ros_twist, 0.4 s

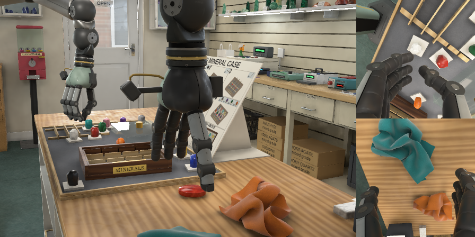R 464 -443 148, 1 0 -100, 0 100 0, 126, tips 0 -75 145, 23 74 147, 0 74 147, -23 74 147. L 408 241 93, -13 -8 -99, 86 49 -15, 10, tips 0 14 145, 23 -13 146, 0 -13 146, -23 -13 147. Base. Camera 230 -982 345, 37 90 -21, 93 -38 1

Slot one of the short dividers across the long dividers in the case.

right_twist: {linear: {x: 0.000, y: 0.001, z: 0.000}, angular: {x: 0.00, y: 0.00, z: 0.00}}
right_gripper: {position: 0.126}
right_thumb: {thumb_x: 0.000, thumb_y: 0.000, thumb_z: 0.000}
right_index: {index_x: 0.000, index_y: 0.000, index_z: 0.000}
right_middle: {middle_x: 0.000, middle_y: 0.000, middle_z: 0.000}
right_ring: {ring_x: 0.000, ring_y: 0.000, ring_z: 0.000}
left_twist: {linear: {x: -0.052, y: 0.230, z: -0.013}, angular: {x: -0.01, y: -0.02, z: -0.94}}
left_gripper: {position: 0.009}
left_thumb: {thumb_x: 0.000, thumb_y: 0.000, thumb_z: 0.000}
left_index: {index_x: 0.000, index_y: 0.000, index_z: 0.000}
left_middle: {middle_x: 0.000, middle_y: 0.000, middle_z: 0.000}
left_ring: {ring_x: 0.000, ring_y: 0.000, ring_z: 0.000}
cmd_vel: {linear: {x: 0.000, y: 0.000}, angular: {z: 0.000}}
